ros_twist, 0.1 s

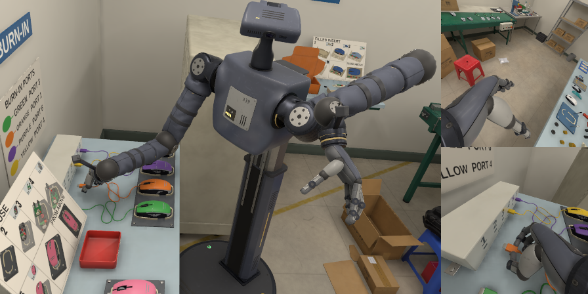R 516 -334 35, 35 -28 -89, -62 -78 0, 5, tips 18 32 107, 18 60 108, 7 45 62, -10 42 56, -22 42 51. L 338 487 465, 74 11 -66, 35 -90 24, 96, tips 15 12 123, 21 -106 124, 4 -106 125, -13 -107 122, -28 -104 102. Base. Camera 1020 749 991, -63 -56 -53, -72 68 14

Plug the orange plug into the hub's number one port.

right_twist: {linear: {x: 0.053, y: 0.005, z: -0.006}, angular: {x: 0.00, y: 0.00, z: 0.00}}
right_gripper: {position: 0.000}
right_thumb: {thumb_x: 0.000, thumb_y: 0.000, thumb_z: 0.000}
right_index: {index_x: 0.000, index_y: 0.000, index_z: 0.000}
right_middle: {middle_x: 0.000, middle_y: 0.000, middle_z: 0.000}
right_ring: {ring_x: 0.000, ring_y: 0.000, ring_z: 0.000}
right_little: {little_x: 0.000, little_y: 0.000, little_z: 0.000}
left_twist: {linear: {x: 0.000, y: 0.000, z: 0.000}, angular: {x: 0.00, y: 0.00, z: 0.00}}
left_gripper: {position: 0.096}
left_thumb: {thumb_x: 0.000, thumb_y: 0.000, thumb_z: 0.000}
left_index: {index_x: 0.000, index_y: 0.000, index_z: 0.000}
left_middle: {middle_x: 0.000, middle_y: 0.000, middle_z: 0.000}
left_ring: {ring_x: 0.000, ring_y: 0.000, ring_z: 0.000}
left_little: {little_x: 0.000, little_y: 0.000, little_z: 0.000}
cmd_vel: {linear: {x: 0.000, y: 0.000}, angular: {z: 0.00}}
